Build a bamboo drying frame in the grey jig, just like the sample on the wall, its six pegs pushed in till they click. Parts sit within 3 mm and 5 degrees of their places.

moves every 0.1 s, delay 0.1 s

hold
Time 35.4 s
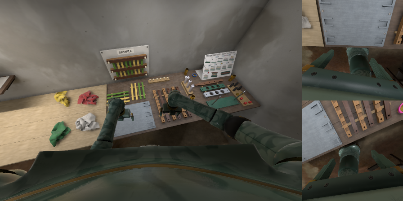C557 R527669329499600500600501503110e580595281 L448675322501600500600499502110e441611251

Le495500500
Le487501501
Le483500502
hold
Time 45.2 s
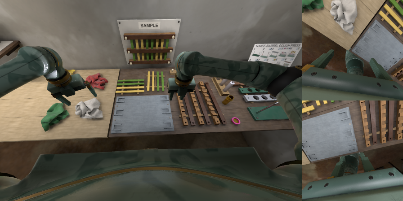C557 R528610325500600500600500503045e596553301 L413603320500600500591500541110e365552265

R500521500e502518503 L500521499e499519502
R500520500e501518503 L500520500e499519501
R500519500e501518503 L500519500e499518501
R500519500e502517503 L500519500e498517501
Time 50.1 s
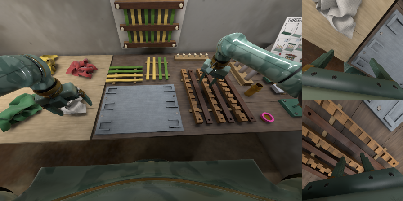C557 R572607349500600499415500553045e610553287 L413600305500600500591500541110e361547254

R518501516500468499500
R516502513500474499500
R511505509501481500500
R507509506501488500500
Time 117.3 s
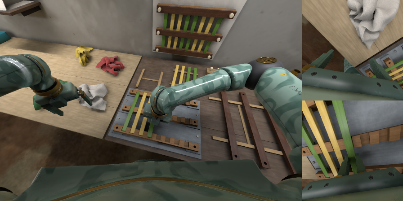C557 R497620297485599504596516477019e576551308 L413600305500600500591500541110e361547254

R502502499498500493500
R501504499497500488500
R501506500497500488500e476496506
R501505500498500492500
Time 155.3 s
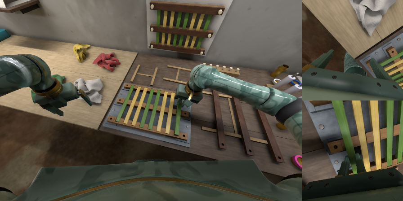C557 R533619320482598501405482524019e606568284 L413600305500600500591500541110e361547254

R500500501501500500500
R501500500501500500500
R502500500
R503501499500500498500
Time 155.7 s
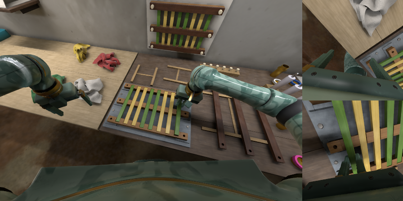C557 R533620321481598503405481524019e607569283 L413600305500600500591500541110e361547254

R502502499499500493500
R502504499497501488500
R501506500497500488500
R501506500498500491500
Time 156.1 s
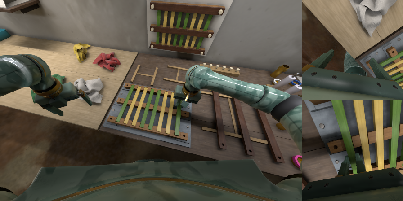C557 R534621320493600501403493524019e604568286 L413600305500600500591500541110e361547254

hold
R501501500
hold
hold
R501500500500500500513
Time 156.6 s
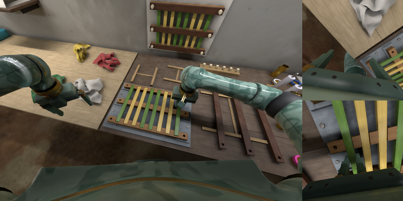C557 R534622321499600499403499524019e600567290 L413600305500600500591500541110e361547254

hold
hold
hold
R499495499
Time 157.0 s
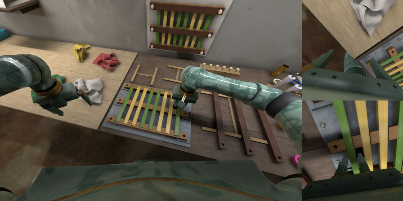C557 R534622321499600499403499524032e600567289 L413600305500600500591500541110e361547254

R499488499
R507478500
R521468501
R537469503500500500504
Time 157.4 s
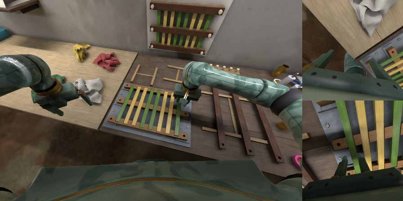C557 R536615321499600499403499524032e602564290 L413600305500600500591500541110e361547254

R551479504
R559490505
R563496505
R563499505500500499504
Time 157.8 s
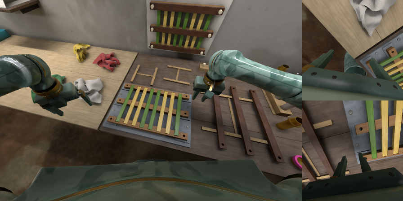C557 R558608323498600499403498524036e615556280 L413600305500600500591500541110e361547254

R563500505
R562501505
R562500505
R562500505500500500504
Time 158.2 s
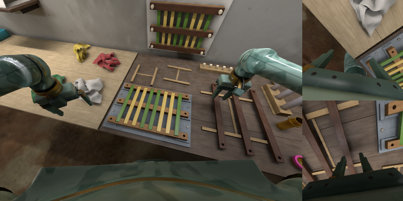C557 R582608325498600499403499524040e625550266 L413600305500600500591500541110e361547254

R561500505
R555500505500500499500
R548501504
R536505503
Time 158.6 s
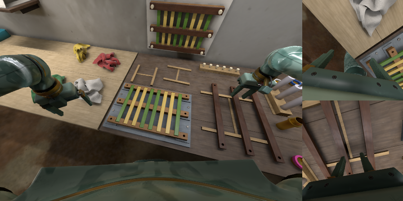C557 R610608328498600499403498524044e629546258 L413600305500600500591500541110e361547254

R523509502
R511509501
R504506500
R500503500
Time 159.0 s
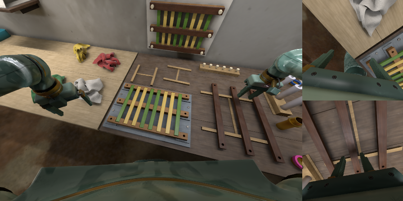C557 R619612328499600499403499524044e630547257 L413600305500600500591500541110e361547254

R500501499
hold
hold
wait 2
R500506500
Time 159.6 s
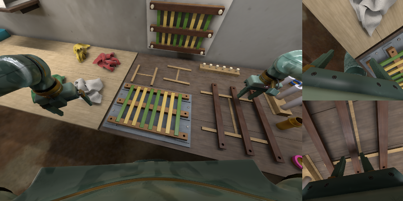C557 R620612328499600499403499524044e630547257 L413600305500600500591500541110e361547254

R499513499
R499521499
R500525499
R500522500
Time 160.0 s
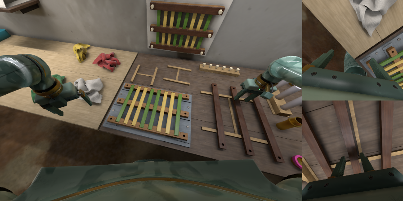C557 R619619328499600499403499524044e629549257 L413600305500600500591500541110e361547254

R500516500
R500509500
R500504499
R500501499
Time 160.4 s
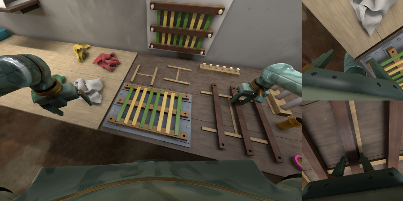C557 R619625328499600499403499524044e628552258 L413600305500600500591500541110e361547254

hold
R500500500500500500460
R500500500500500500460
R500499500500500500470
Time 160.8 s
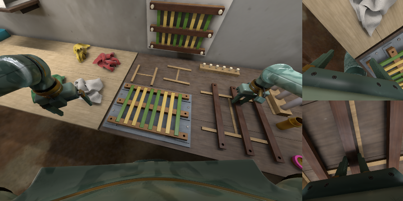C557 R619626328499600499403499524029e628552258 L413600305500600500591500541110e361547254

hold
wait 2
R500491499
R498481499500501500500
R489467501500505500500
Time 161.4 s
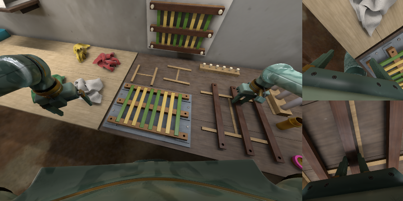C557 R619625328499600499403499524029e628551258 L413600305500600500591500541110e361547254

R477459503500510500500
R460465506500518500500
R446477508500525501500
R439489509500528501500
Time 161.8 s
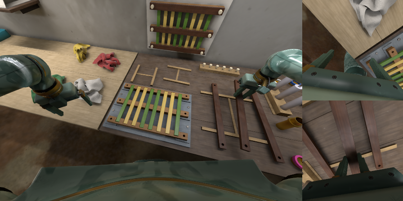C557 R610610329499600500408499539029e629548259 L413600305500600500591500541110e361547254

R437496509500528500500
R437500508500528500500
R438501508500528501500
R437502508500529501500
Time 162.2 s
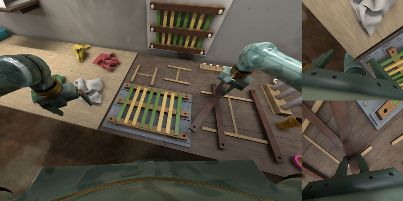C557 R583607333500600501432499573029e622552271 L413600305500600500591500541110e361547254

R437502509500529501500
R438502509499528501500
R438502508499528501500
R439501508500528501500
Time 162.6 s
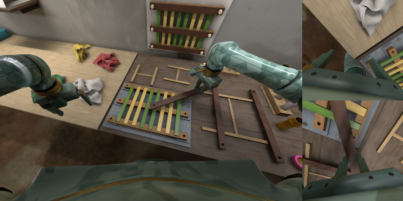C557 R556608337500600501469499595029e609555287 L413600305500600500591500541110e361547254

R440501507500528501500
R446502506500525501500
R455503506500520501500
R469507504501514501500
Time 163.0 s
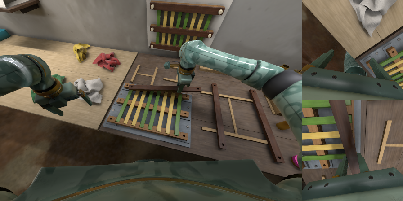C557 R531609340501600500509500600029e592555301 L413600305500600500591500541110e361547254

R482511502501509501500
R492509501500504501500
R498504500
hold
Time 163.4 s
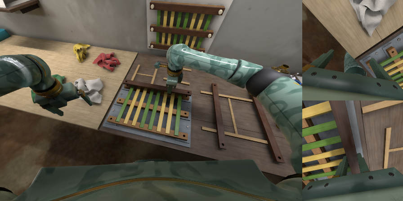C557 R521613342500600500524500597029e583557304 L413600305500600500591500541110e361547254

R501500500
hold
hold
R500499499
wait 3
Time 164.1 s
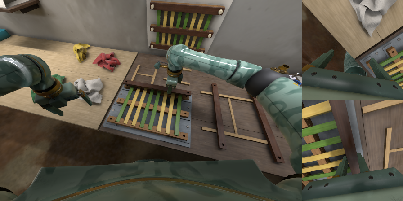C557 R521614342500600500524500597029e583557304 L413600305500600500591500541110e361547254

R500504499500500501500
R500509499
R500510499501500501500
R500507499
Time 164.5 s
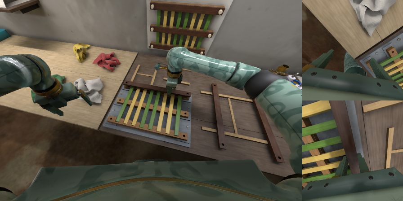C557 R521616342499600500524500597029e584559303 L413600305500600500591500541110e361547254

R500505499
R500503500
R500502500
R500501499
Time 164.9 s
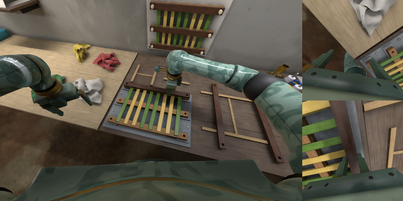C557 R521619342499600501524499597029e584560303 L413600305500600500591500541110e361547254

hold
hold
hold
R500501500500500500517
hold
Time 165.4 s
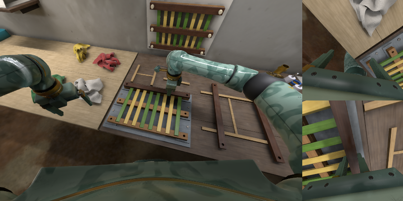C557 R521619342499600501524499597029e583560303 L413600305500600500591500541110e361547254

hold
hold
R500495499
R500487499
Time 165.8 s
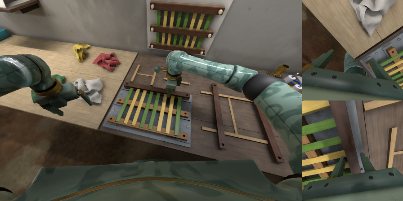C557 R521619342500600501524499597046e583561303 L413600305500600500591500541110e361547254

R510480499500494500500
R527476497500483500500
R543480496500473500500
R553489494500467500500
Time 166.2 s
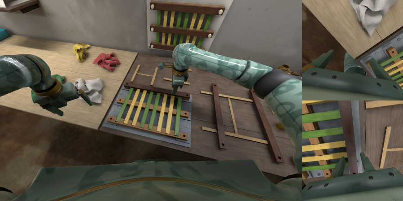C557 R529610341499600501507499600046e589556302 L413600305500600500591500541110e361547254

R558496494499464500500
R558498494499463499500
R558499494500462499500
R558499494500462500500
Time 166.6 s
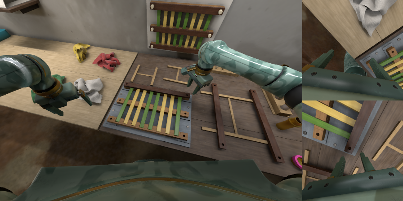C557 R553608339499600500455499589046e606556290 L413600305500600500591500541110e361547254

R559499494500463500500
R557499494500464499500
R552499494500466499500
R544500495500470499500
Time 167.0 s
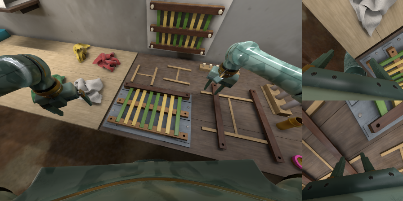C557 R578608336498600500415499552046e618555277 L413600305500600500591500541110e361547254

R534504496500477499500
R522509497500486500500
R511509499500493500500
R504506500500497500500
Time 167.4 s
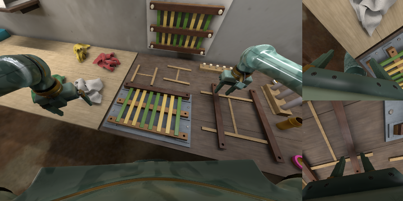C557 R591611335498600499403499526046e623554269 L413600305500600500591500541110e361547254

hold
hold
R500500500
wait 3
R499505499
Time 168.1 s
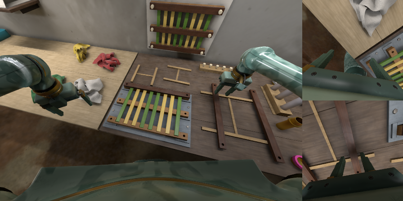C557 R592612335498600499403499524046e623554269 L413600305500600500591500541110e361547254

R499513499
R500521500
R500525500
R500522499
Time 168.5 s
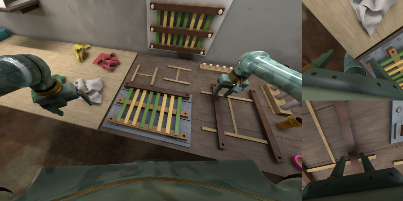C557 R591618335498600499403499524046e622557269 L413600305500600500591500541110e361547254

R500516499
R501508499
R500503500
R500501500
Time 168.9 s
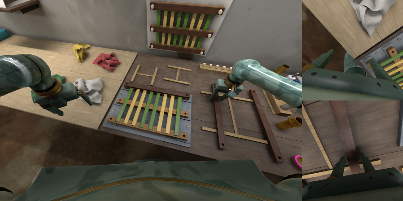C557 R592625335498600499403499524046e621560269 L413600305500600500591500541110e361547254

hold
hold
R500499500500500500460
R500499500500500500460
